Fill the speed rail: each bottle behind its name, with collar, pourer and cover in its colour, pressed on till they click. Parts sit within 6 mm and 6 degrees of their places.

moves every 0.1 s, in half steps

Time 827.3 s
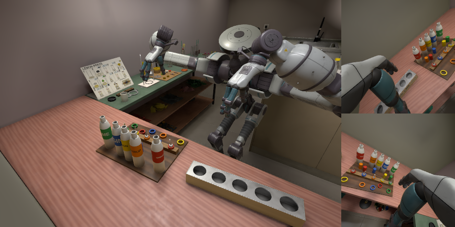C531 R471594517500600500424500434119t521486652i530630654m506630655e471592635 L561594409500600500576499565119t521514652i530370654m506370654e677595400

hold
R500498500
R500496500e496506494 L500502500
R500490500e493510487 Le504494502
R500486500e492510485
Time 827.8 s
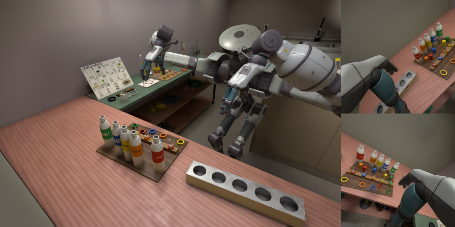C531 R471593517500600500425500434119t521486652i530630654m506630655e470594634 L561594409501600500576499565119t521514652i530370654m506370654e678595400

R500482500e495500488 Le507486504
R502480501e496494489 Le510488503
R502474501e496490489 Le512484504
R500470500e497486487 Le512482504
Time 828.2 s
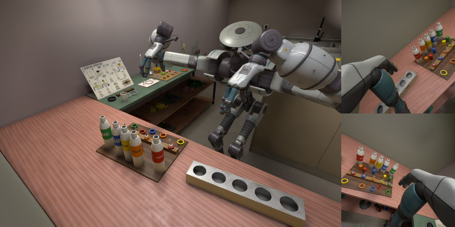C531 R472588517500600499424500434119t521486652i530630654m506630655e469593632 L561593409500600500576499565119t522514652i530370654m506370654e680592401

R500468500e497484487 L500504500e513480505
R500464500e499480488 Le514476503
R500462500e499476488 Le513478505
R501460498e499474488 Le514474503
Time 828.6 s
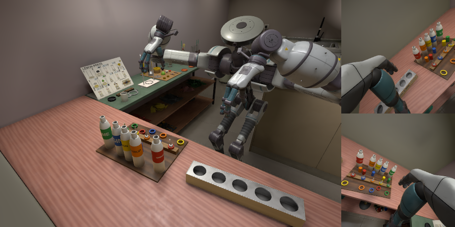C531 R471580517500600499425500434119t521486652i530630654m506630655e469588629 L561594409501600500576499566119t521514652i530370654m506370654e682587402

R500460500e499472488 Le515472505
R500454500499500502500e501470489 Le517470506
R500454500e499472488 Le513474505
R500452500e499472484 L500502500e513476505
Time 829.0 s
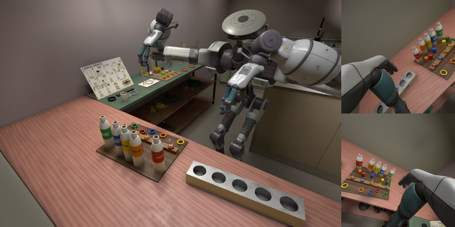C531 R472571517499600499425499434119t521486652i530630654m506630655e469582627 L561594409501600500576499565119t521514652i530370654m506370654e685581403

R500454500e500470487 Le513474505
R500456500e501468489 Le514472507
R500462500e502470492 Le513472506
R500462500e504468493 Le513470506
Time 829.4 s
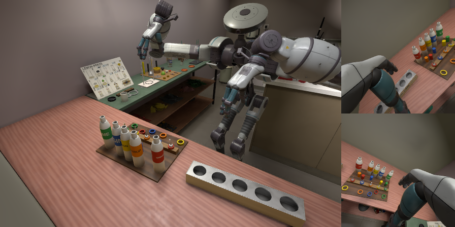C531 R472561517500600499425499434119t521486652i530630654m506630655e469576624 L561594409501600500576499566119t522514652i530370654m506370654e688576404

R500458500e504464496 Le514466507
R500458500e504462496 L500500500e513462509
R500462500e505464498 Le514462507
R500464500e504470496 Le513468506
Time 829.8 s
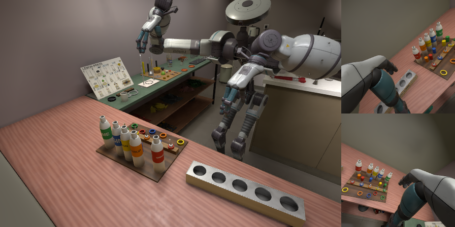C531 R472553517499600499425499434119t521486652i530630654m506630655e470568624 L561594409501600500576499565119t522514652i530370654m506370654e691568406

R500466500e505474494 Le510472507
R500470500e507472499 L498498499e510466507
R500476500e506474501 L500498500e510468507
R500482500e504484496 L500498500e506478505
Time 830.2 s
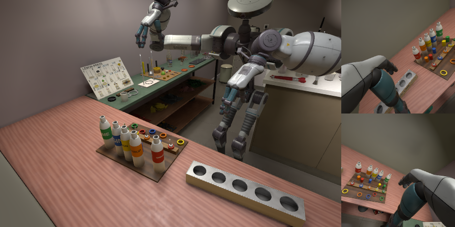C531 R472546517499600499424499434119t521486652i530630654m506630655e471563623 L561594409501600500576499566119t522514652i530370654m506370654e693561407

R501484498e504490493 Le504484504
R499486497500500500500e504492493
R498494499e502498492 L500500500
Re499508488
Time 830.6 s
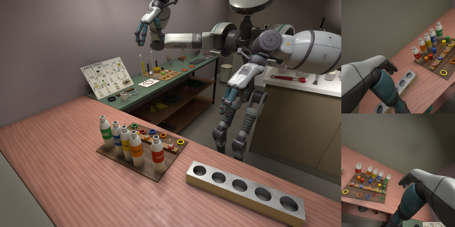C531 R471544517500600499425499434119t521486652i530630654m506630655e472562622 L561594409501600500576499566119t521514652i530370654m506370654e693558408

R500500500
hold
R500496500
hold
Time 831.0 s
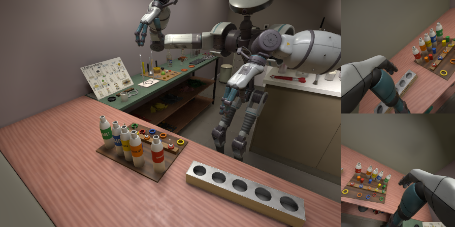C531 R471544517500600499425499434119t521486652i530630654m506630655e472563621 L561594409501600500576499566119t521514652i530370654m506370654e693558408

hold
B504498500
B514494500
B529488500
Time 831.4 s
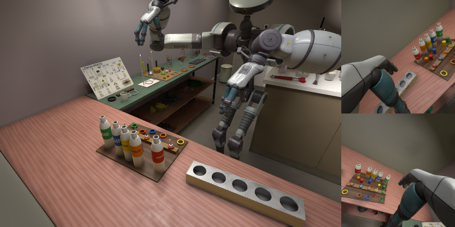C531 R471543516499600499425499434119t521486652i530630654m506630655e470563620 L560593409500600500576500566119t521514652i530370654m506370654e691558407

R488506496501500498500 B542483500
B550480500
R483508494 L487506495 B551479500
B545481500
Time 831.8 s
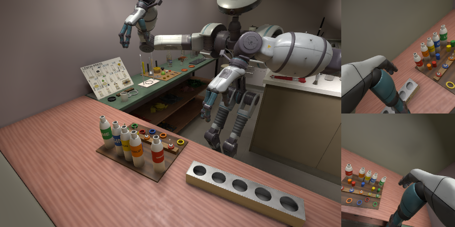C531 R448545509500600500424500434119t521486652i530630654m506630655e450563613 L538594401501600500576499565119t522514652i530370654m506370654e671558401

B534486500
B518493500
hold
hold
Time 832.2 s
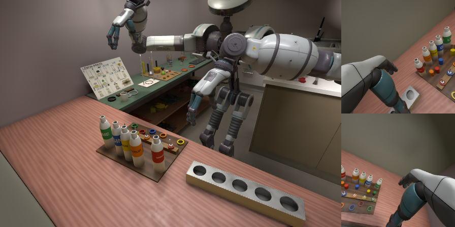C531 R438545506501600500425500434119t521486652i530630654m506630655e440563610 L528594398501600500576499566119t522514652i530370654m506370654e661558397

hold
hold
hold
hold
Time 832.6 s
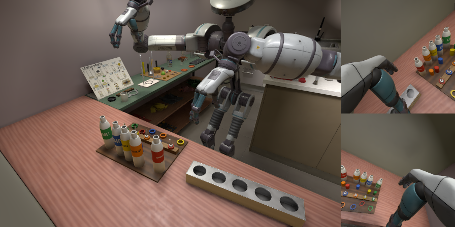C531 R440544506500600500425500434119t521486652i530630654m506630655e440563610 L530594398501600500576499566119t521514652i530370654m506370654e662558398

hold
hold
hold
hold
